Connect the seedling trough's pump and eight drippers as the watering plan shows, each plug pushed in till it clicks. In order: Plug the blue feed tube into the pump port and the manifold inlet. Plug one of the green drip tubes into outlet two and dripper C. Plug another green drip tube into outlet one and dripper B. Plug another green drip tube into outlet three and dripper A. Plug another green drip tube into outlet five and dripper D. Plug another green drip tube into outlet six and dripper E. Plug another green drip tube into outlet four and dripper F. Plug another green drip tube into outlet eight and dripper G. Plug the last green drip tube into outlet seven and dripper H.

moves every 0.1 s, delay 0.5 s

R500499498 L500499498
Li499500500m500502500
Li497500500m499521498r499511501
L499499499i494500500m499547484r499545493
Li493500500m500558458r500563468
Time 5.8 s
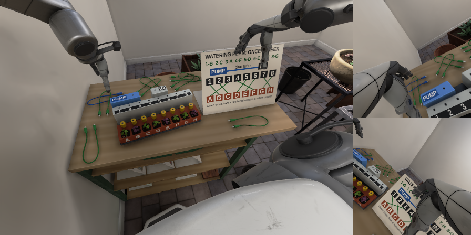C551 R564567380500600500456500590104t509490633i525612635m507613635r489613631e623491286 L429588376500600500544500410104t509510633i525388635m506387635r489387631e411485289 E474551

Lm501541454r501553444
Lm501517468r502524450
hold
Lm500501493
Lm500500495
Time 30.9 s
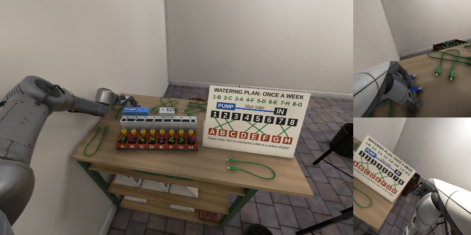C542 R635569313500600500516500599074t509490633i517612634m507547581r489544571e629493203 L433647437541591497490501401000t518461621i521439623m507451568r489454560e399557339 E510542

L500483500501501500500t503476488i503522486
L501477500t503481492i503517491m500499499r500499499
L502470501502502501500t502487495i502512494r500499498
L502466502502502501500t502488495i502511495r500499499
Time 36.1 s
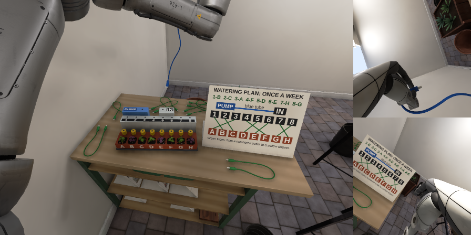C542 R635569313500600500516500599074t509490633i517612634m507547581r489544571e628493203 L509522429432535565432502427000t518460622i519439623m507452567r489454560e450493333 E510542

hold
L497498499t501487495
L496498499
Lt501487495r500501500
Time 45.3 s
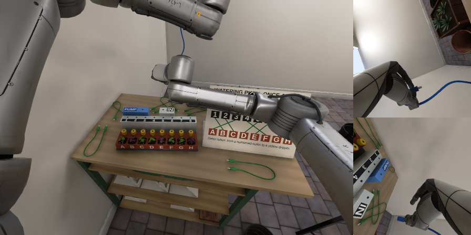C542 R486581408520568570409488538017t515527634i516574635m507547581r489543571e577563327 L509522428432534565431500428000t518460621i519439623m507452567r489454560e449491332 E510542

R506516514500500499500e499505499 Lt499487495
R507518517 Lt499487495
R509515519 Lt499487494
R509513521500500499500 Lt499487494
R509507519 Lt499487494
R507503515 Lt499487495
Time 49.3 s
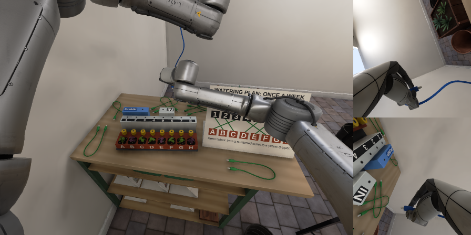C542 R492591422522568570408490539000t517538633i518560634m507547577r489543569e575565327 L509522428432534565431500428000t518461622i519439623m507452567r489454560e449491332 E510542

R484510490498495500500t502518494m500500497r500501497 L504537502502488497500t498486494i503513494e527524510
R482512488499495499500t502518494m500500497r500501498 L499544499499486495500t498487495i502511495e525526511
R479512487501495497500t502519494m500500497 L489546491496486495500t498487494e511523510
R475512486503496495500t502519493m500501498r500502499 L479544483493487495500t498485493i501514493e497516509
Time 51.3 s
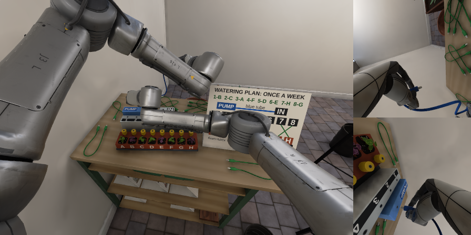C542 R452609406509567574402495517000t517538634i518561635m507548567r489547560e550575325 L490569410412536530468501405000t518460622i519440623m507452567r489454560e453508341 E510542

Rt502518493 Lt498487494m500501501r500501501
L502499498t498487494
Lt498487494
Lt498487494
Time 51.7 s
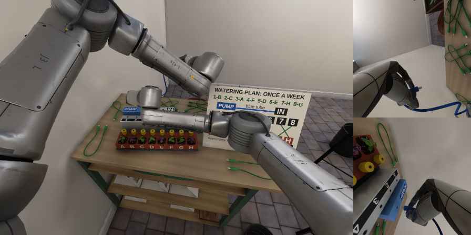C542 R452609406509567574402494517000t517538633i518561635m507548567r489547560e550575326 L490569410412536530468501405000t518461622i520439624m507450567r489453559e453508341 E510542

Lt498487494
R501501498 Lt498487494
R501504498501500501500 Lt498487494
R500506498502500502500 Lt498487494
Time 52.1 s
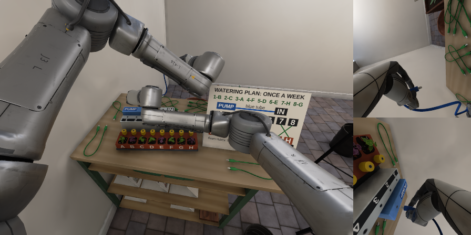C542 R453609406509567574402494517000t517538633i518561635m507548567r489547560e550575326 L490568410412536530468501405000t518461622i519439624m507451567r489453560e453508341 E510542

R500506498 Lt498487494
R501505498 Lt498487494
R501503499 Lt498487494
R501503499 Lt498487494
R500504499 Lt498487494i502511494
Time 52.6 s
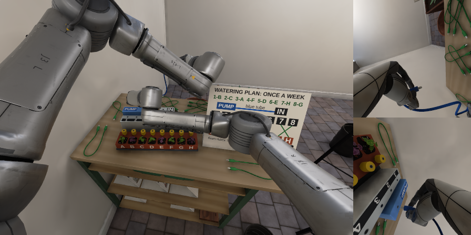C542 R453610406509567574402494517000t517538633i518561635m507548567r489547560e551576325 L490569410412536530468501405000t518461622i519439624m507452568r489454560e453508341 E510542

R501504498 Lt497487494
Rt504523491i503479490 Lt498487494
R501502499t504527489i504475488 Lt498487494i502511495
Rt505530486i504471484 Lt498487494
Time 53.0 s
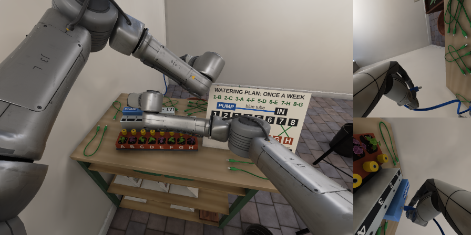C542 R453612406508566575402492517000t517538633i518561635m507548567r489547560e551579324 L490569410412536530468501405000t518461621i519439624m507452568r489454560e453508341 E510542

Rt506534484i504466481 Lt498487494
Rt507538480i507464479 Lt498487495
Rt507539479i508463478 Lt497487495
Rt507539479 Lt497487495
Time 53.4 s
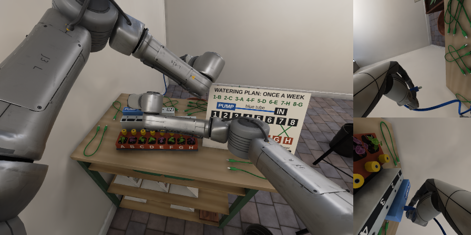C542 R452613406508566575402492517000t517538633i519561635m507548567r489547560e550580324 L490568410412536530468501405000t518461621i519439623m507452568r489454560e453509341 E510542

Rt507539479 Lt498487494
Rt506539479 Lt498487494
R500501499t506538479 Lt498487494
R500503500t506538479 Lt498487494
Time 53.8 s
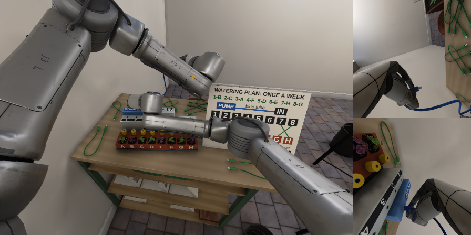C542 R452614406508566575402492517000t517539633i518560634m507548567r489547560e550580324 L490569410412536530468501405000t518461621i520439623m507452568r489454560e453509341 E510542

R500505500t506538479 Lt498487495
R501506500t506538479i508462477 Lt498487495
R501507500t506537480 Lt498487495
R500509500t506537480 Lt498487494
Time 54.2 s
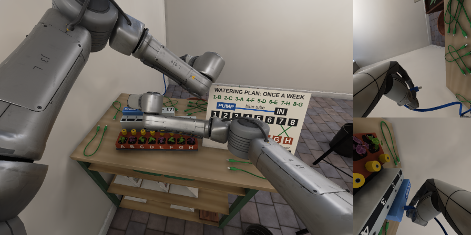C542 R452614406508566575402492517000t517539633i517560635m507548567r489547560e550580324 L490569410412536530468501405000t518461621i520439624m507452568r489454560e453508341 E510542

R500509500t506537480 Lt498487494
Rt506537480 Lt498487494
Rt506537480 Lt498487494
Rt506537480 Lt498487494
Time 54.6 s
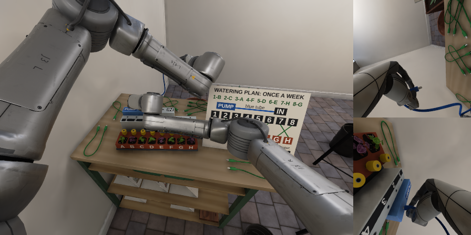C542 R452614407508566575402492517000t517540633i517561635m507548567r489547560e550581324 L490568411412536530468501405000t518461622i520439624m507452568r489454560e453509341 E510542

Rt506537480 Lt498487495
R500504500t503520492i504479491 Lt498487495
R500503500t500501500i500499500 Lt498487495
R500502500t500499500i500501500 Lt498487494
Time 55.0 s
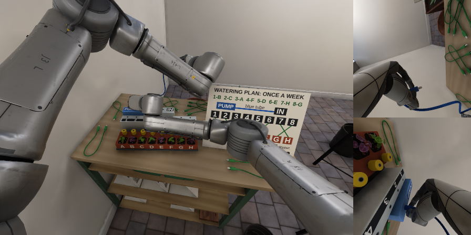C542 R452615407508565575402492517000t517540633i518561635m507548567r489547560e550582324 L490569411412536530468501405000t518461621i520439624m507452568r489454560e453509341 E510542

R500501500 Lt498487494
R500499499t500500499i500501499 Lt498487494
Ri500501500 Lt498487494
Rt499497499i499505500m500500501 Lt498487494
Rt499492501i499508501m500500502r500498505 Lt498487495
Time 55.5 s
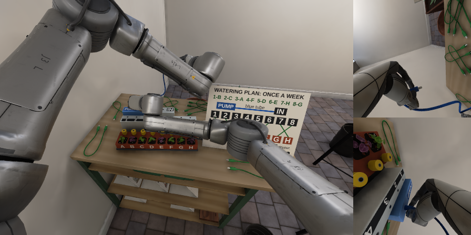C542 R452615407508566575402492517000t517539633i517561635m507548567r489547560e550581324 L490568411412536530468501405000t518461622i520439624m507452568r489454560e453509341 E510542

R500495493t498491501m500499507e503496501 Lt498487495
R499491483t499495501i500505500m500497507r500499506 L500500499t498487495
R505488473502499500500t500499501i500502500m500499508r500499506 L499500497499501500500t498487494
R515489465506498500500r500499505 L497500494497503500500t498487494
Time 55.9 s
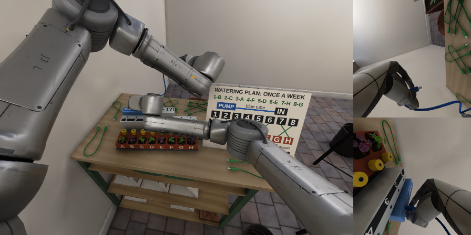C542 R453616407508566575402492517003t516537633i517563635m507548567r489547560e550581323 L490569410412536530468501405000t518461621i520439624m507452568r489454560e453508341 E510542

R530492466510497500500m499501504r500499504 L494499493495504499500t498487494
R544496472514495499500 L492498492494505499500t498487494
R554498481516494497500m500500502 L491498493495505499500t498486494i502513494e483492497
R559498488517494495500 L490498493496505499500t498487495i502511495
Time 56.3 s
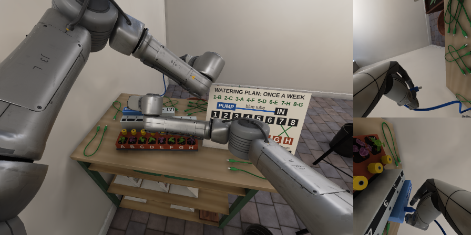C542 R452614404508566575402492517014t515528634i517571635m507547573r489545565e551581324 L490569410412536530468501405000t518461622i520439624m507452568r489454560e453508341 E510542

R559496492517494493500e560504481 L490499493497505499500t498487495
R558493494516493492500 L490501494498504499500t498487494
R557490496515493491500 L489503495499503499500t498487494
R558488498514493490500 L490505495500503499500t498487494
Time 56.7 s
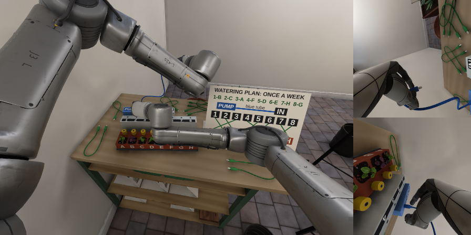C542 R463611391504555583401490511014t515529634i517572635m506547579r489544571e568588321 L488569408414539532463495407000t518461621i520439624m507452568r489454560e448506340 E510542

R557486499513493489500 L491507496501502499500t498487494
R557484500511493488500 L491511497502501499500t498487494
R557483500509493488500 L492516498502500500500t498487494
R557481500507493489500 L493520499503498500500t498487495
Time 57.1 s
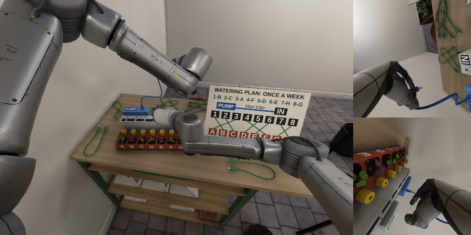C542 R486608388499534594400497500014t515529634i517572635m507547580r489544571e593590313 L484569406417541537456492410000t518461622i521439624m507452568r489454560e440503339 E510542

R556482499505493490500 L496526500504496501500t498487495e511519509
R554483498502494491500 L498534501505495501500t498487494e518524511
R549485497500495493500 L500540502505494501500t498487494
R543488496498496496500 L501546503504493501500t498487494
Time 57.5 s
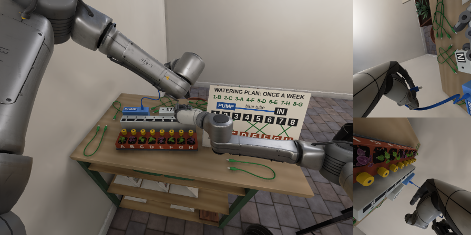C542 R509602388493518598401513491014t515529634i517572635m507547580r489544571e614583304 L480572405418542540454493412000t518461621i521439624m507452568r489454560e435504339 E510542

R533491496497498498500 L502547502503493501500t499485493i501514492
R522493497497499499500 L501543501502495501500t499486494i501512494e522536508
R512494497 L500536500501497501500t499486494
R506495498 L500528500t499486494
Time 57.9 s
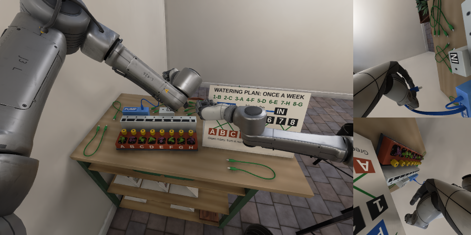C542 R531595387486512598405527483014t515529634i517572635m507547580r489544571e631568293 L478583406416539538458498409000t518461622i521439624m507452568r489454560e438511343 E510542

R502496499 L500518499t499487494
L499508499t499487495i500511495
Lt499487495
Lt499487495
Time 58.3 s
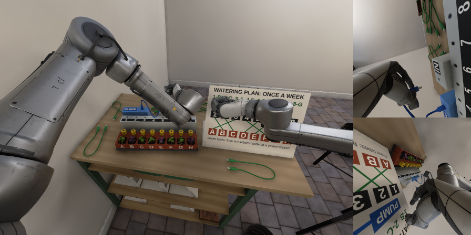C542 R545591386483516597407530478014t515529634i517572635m507547580r489544571e638559285 L479602407412537532467501406000t518461621i520439623m507452568r489454560e446527347 E510542

Lt499487494i502511494
Lt499487494
R498499499 Lt499487494
R497499499 L497499499t499487495
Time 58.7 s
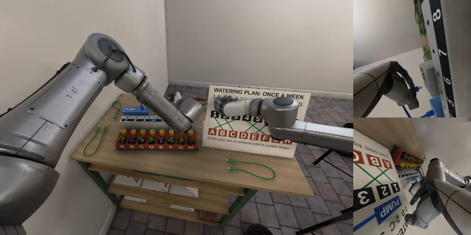C542 R547590386482516597407530478014t515529634i517572635m507547580r489544571e639557284 L479610407412536531468501405000t518461621i520439624m507452568r489454560e449534348 E510542

R496499499500499500500 Lt499487495
Lt499487495
Lt499487494
Lt499487494
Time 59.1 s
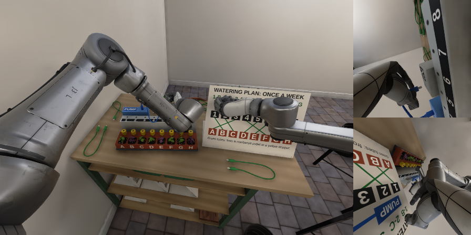C542 R547590386482516597407530478014t515529634i517572635m507547580r489544571e639557284 L479610407412536531467501405000t518461622i519439623m507452568r489454560e449534348 E510542

Lt499487494
Lt499487495
L500502499t499487495
L501506499t499487495
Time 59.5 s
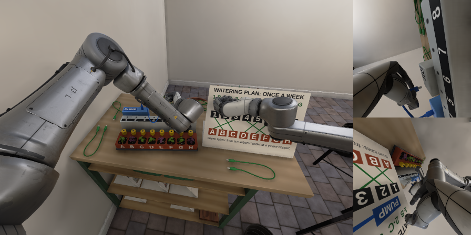C542 R546590386482516597407530477014t515529634i517572635m507547580r489544571e639558284 L478610407412536531467501405000t518461622i519439623m507452568r489454560e449533348 E510542

L500507499t499487494
L499505499t498487494
R499499499 L499504499t498487494
L499504499t498487495
L499504499t498487495
L499504499t498487495
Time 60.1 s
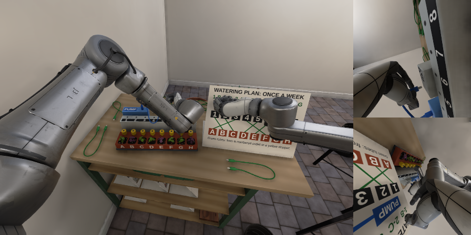C542 R546590386482516597407530477014t515529634i517572635m507547580r489544571e639558284 L479612407412536531467501405000t518461622i519439623m507452568r489454560e449535348 E510542

Lt499485493i503514493
L498502499t499481491i503516491
L498502499t500479490i504519489
L498502499500499500500t500476488i502521487
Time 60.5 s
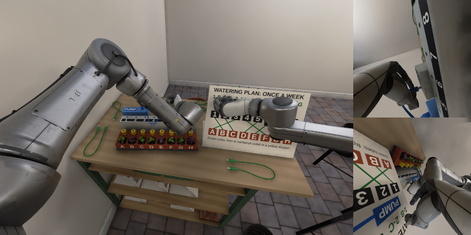C542 R546590386482516597407530477014t515529634i517572635m507547580r489544571e639558284 L479614407412536531467501405000t518461622i519439623m507452568r489454560e450537348 E510542

Lt501474486i502523485
Lt501472485i505524484
Lt501472485
Lt501472485
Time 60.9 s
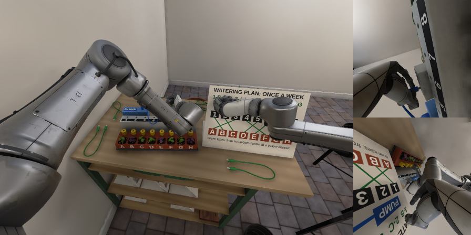C542 R546590386482516597407530477014t515529634i517572635m507547580r489544571e639558284 L479615407412536531467501405000t518460621i523439623m507452568r489454560e450537349 E510542

Lt501472485
L499502499t501472485
L499503499t501472485
L498505499t501472485
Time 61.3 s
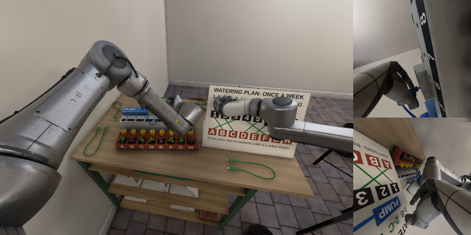C542 R546590386482516597407530477014t515529634i517572635m507547580r489544571e639558284 L479615407412536530468501405000t518460622i519439623m507452568r489454560e450538349 E510542

L498507499t501472485
L498508499t501472484
L498509499t501472484
L498510499t501472485
Lt501472485
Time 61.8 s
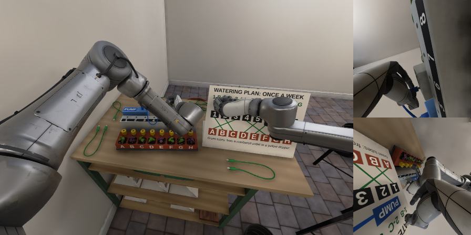C542 R546590386482516597407530477014t515529634i517572635m507547580r489544571e639558285 L479615407412536530468502405000t518460622i520439623m507452568r489454560e450538349 E510542

Lt503473486i505525482
Lt503473486
Lt503473486
Lt502483493i503516491
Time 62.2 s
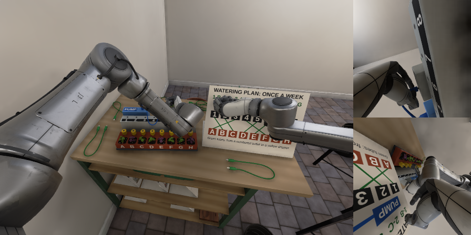C542 R546590386482516597407530477014t515529634i517572635m507547580r489544571e639558285 L479617407412536530468502405000t518460621i519439623m507452568r489454560e450539349 E510542

L498504500t500497499i500503499e502501500
L498502500t500501500i500499500e502500500
L497501500e502501500
L497500499t500500499i500499500e500502500
Lt500500499i500499500e500501500
Lt500503500i500496500
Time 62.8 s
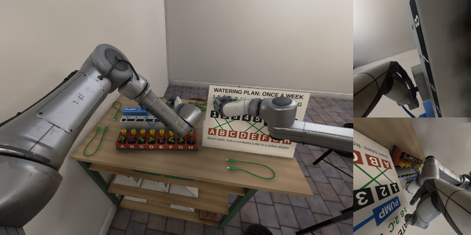C542 R546590386482516597407530477014t515529634i517572635m507547580r489544571e639558285 L479617408412536530468502405000t518461622i519440623m507452568r489454560e451540349 E510542

Lt499507500i499491500m500501505r500502504
R499498498 L501498497499500499500t499508501i499490501m500502508r500503507
R500493496498501503500 L508495492497501496500t499504501i499495501m500502508r500502508
R499492492496501506500 L512491490494501493500t500500501m500500507r500501506
